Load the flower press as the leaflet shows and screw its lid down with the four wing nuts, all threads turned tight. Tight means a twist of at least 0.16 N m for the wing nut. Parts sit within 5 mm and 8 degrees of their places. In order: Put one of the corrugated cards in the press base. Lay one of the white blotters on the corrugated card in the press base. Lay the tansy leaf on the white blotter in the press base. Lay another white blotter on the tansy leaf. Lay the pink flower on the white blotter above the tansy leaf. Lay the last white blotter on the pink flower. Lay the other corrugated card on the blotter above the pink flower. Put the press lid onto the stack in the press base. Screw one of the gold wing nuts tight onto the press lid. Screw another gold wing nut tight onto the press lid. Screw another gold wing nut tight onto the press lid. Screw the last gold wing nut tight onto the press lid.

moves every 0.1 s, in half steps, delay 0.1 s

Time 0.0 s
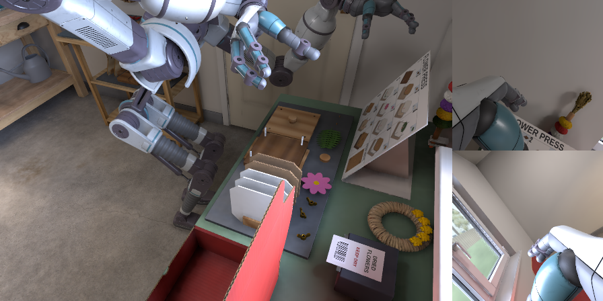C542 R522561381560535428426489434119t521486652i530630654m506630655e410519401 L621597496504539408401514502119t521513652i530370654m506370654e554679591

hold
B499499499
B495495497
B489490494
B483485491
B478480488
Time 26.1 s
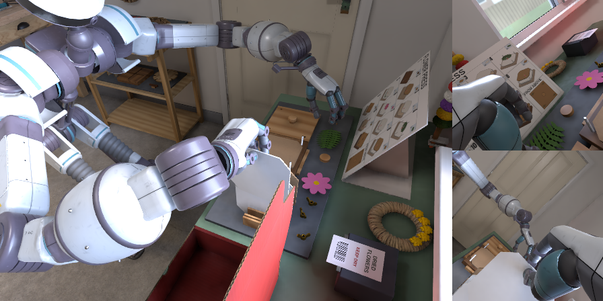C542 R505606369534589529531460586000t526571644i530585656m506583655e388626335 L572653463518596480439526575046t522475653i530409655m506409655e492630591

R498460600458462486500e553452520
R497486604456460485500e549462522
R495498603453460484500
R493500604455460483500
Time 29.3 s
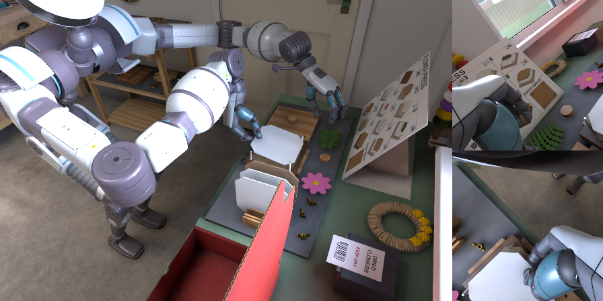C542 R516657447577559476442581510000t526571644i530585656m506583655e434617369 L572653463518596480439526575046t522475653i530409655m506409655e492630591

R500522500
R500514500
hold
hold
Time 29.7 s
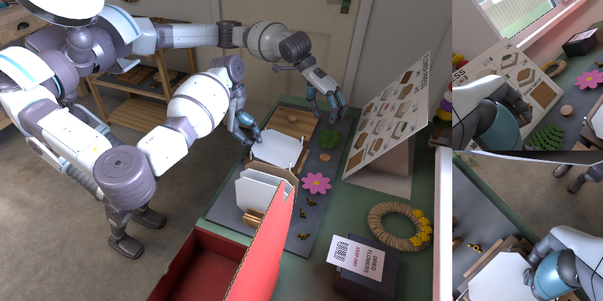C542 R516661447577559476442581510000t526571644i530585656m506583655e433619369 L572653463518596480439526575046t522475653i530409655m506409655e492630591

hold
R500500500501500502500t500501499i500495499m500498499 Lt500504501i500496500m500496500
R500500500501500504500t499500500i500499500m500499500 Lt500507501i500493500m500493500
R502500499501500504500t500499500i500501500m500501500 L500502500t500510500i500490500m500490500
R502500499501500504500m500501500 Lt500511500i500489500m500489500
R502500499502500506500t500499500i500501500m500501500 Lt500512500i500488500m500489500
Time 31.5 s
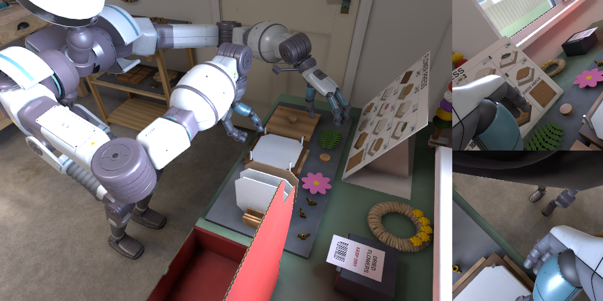C542 R506654451559579485424561523051t521525654i530598655m506596655e433613368 L572654463518596480439526575090t521497654i530387655m506387655e492630591

R464422422540544510500i500496500m500497500e429504427
R468428416541546512500i500497500m500497500e423510427 L502504499
R468428416540548510500i500497500e420510432
R468428418540548510500e417510435 L500502500
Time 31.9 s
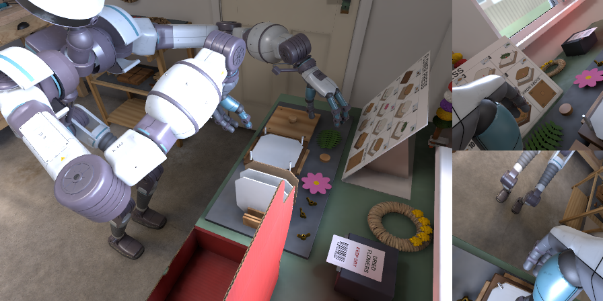C542 R497637437550586490433546558048t521525653i530594655m506593655e420613354 L572655463518596480440526575090t521497654i530387655m506387655e492631591

R470430417542548509500e414510439
R479440412542548509500i500499500e417514446
R491450409540548510500e426528458 L500502500
R506464405540548510500
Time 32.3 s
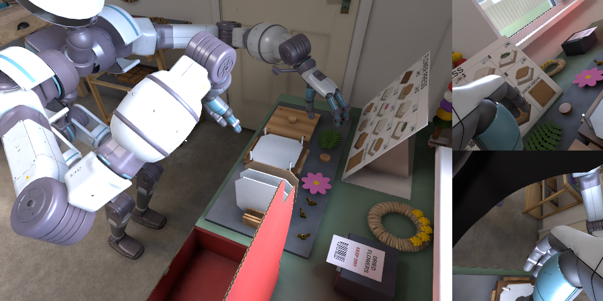C542 R491624421543590500455521587046t521525653i530592655m506592654e403615342 L572655463518596480440526575090t521497654i530387655m506387655e492631591

R518478403538548511500
R531492398538548511500
R542502396538548511500
R550512395539548513500e461530487
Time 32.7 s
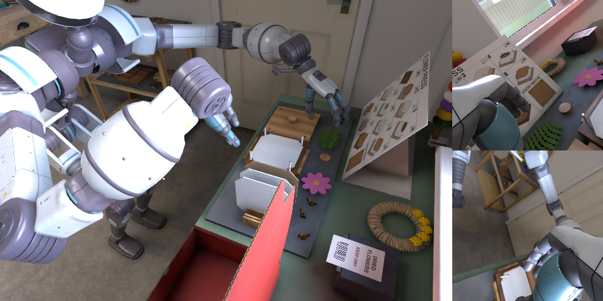C542 R494618403537592512485493599046t521525653i530591655m506592654e391621336 L572655463518596480440526575090t521497654i530387655m506387655e492631591

R556518395539548513500e469524491
R557524397537546512500 L500502500
R551530405531544509500
R534540438521530505500
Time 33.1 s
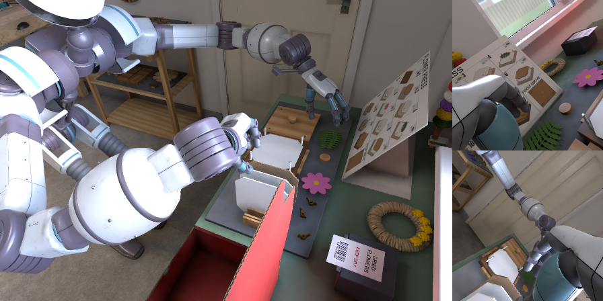C542 R504621383534590525519467592046t521525653i530591655m506592654e385627334 L572655463518596480439526575090t521497654i530387655m506387655e492631591

R516546470510516503500
R504532494
hold
R498500501499500498500
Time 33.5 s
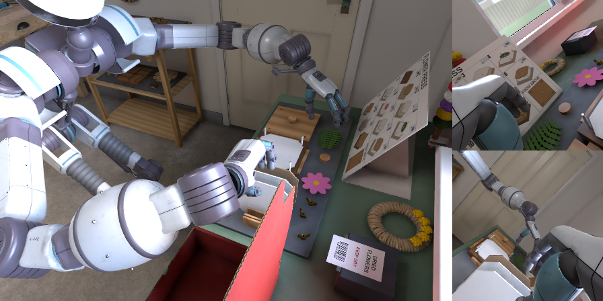C542 R509628374535589530533458585046t521525653i530591655m506592654e382632335 L572655463518596480439526575090t521497654i530387655m506387655e492631591

hold
hold
hold
hold
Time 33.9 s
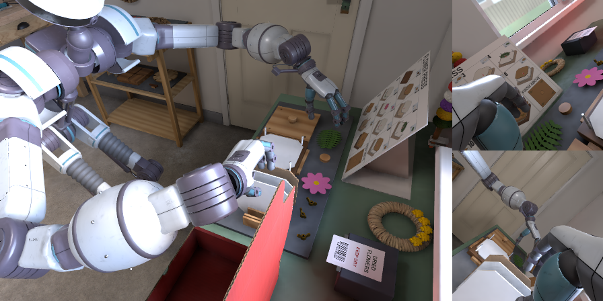C542 R509628374536589530533458585046t521525653i530591655m506592654e382632334 L572655463518596480439526575090t521497654i530387655m506387655e492631591

L501500502
hold
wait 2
Lt506497501i500495499m500499500
Lt539475499i501478495m500488500
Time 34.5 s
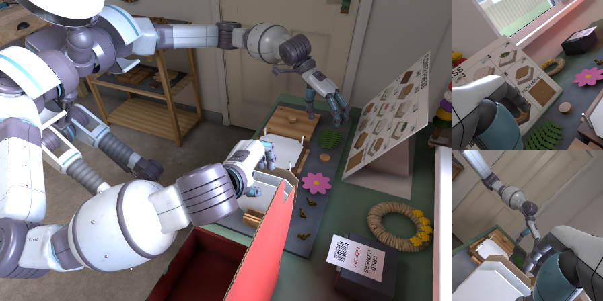C542 R509628374536589530533458585046t521525653i530591655m506592654e382632334 L572655463518596480439526575090t521497654i530387655m506387655e492631592

Lt566443484i504459485m500461496
Lt565415461i506451475m500444487
Lt525404444i506461474m501440474
Lt488424450m501466480
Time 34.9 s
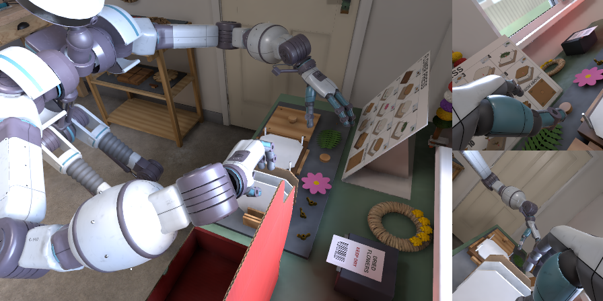C542 R509628374536589530533458585046t521525653i530591655m506592654e382632334 L572655463518596480439526575072t595433631i535341637m506340648e492631592

Lt475457472i502490490m501487489
Lt487487492i499500501m500501500
Lt496506506i492528522m499527517
Lt493525515i487568535m499583519
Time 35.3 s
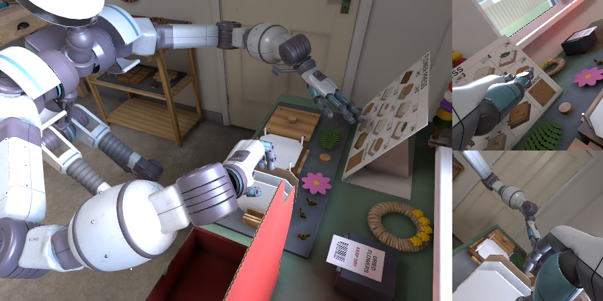C542 R509628374536589530533458585046t521525653i530591655m506592654e382632334 L572655463518596480439526575032t577375593i537328625m506319634e492631592

Lt480541515i491598527m501618479
Lt465553504i497587508m503597446
Lt464546494i500552497m503547444
Lt474532491
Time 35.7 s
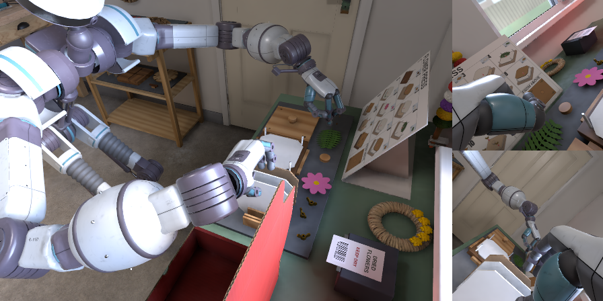C542 R509628374536589530533458585046t521525653i530591655m506592654e382632334 L572655463518596480439526575000t551421608i526431656m507442611e492631592

Lt485517495i500502499m500502490
Lt490510496i499494501
L501504504503504503500t489509497i498491501m500500498
L504510509507510506500
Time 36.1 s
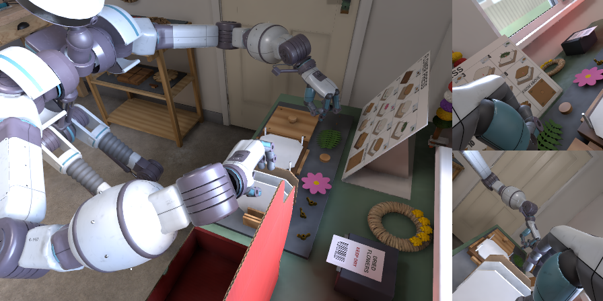C542 R509628374536589530533458585046t521525653i530591655m506592654e382632334 L572655463518596480440526575000t544435607i528454648m508446593e492631592

L507520519515518511500t489509496i497487504
L510530531524528517500t495505497i498492503
L510536532527532520500t497503497i498493503
L509540529524530517500i500500501
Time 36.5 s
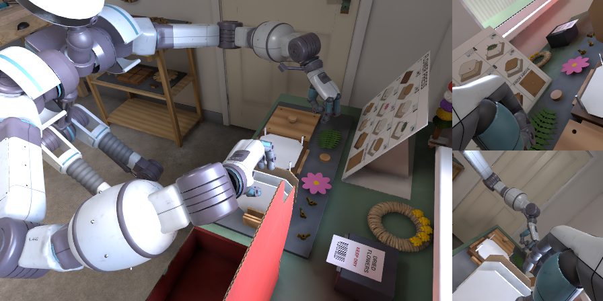C542 R509628374536589530533458585046t521525653i530591655m506592654e382632334 L573660468507599491450512586000t532446602i525437653m509446593e494629589

L505544518515520511500i500504499
L502544510508508505500
L499540503t500499500i500503500
L500530500t499499499i500498502e498504501
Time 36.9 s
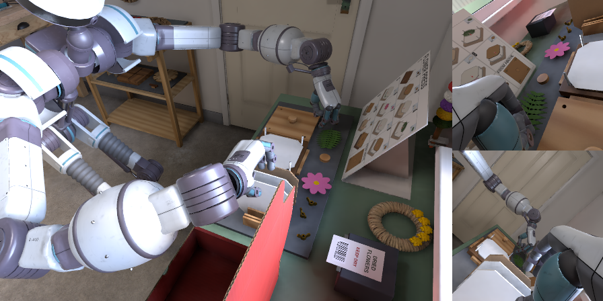C542 R509628374536589530533458585046t521525653i530591655m506592654e382632334 L573669472499600500460500592000t530446601i526439653m509446593e496630584

L500518500500500500500i500500501
L500508500i500498501
L500508500i500501500
hold
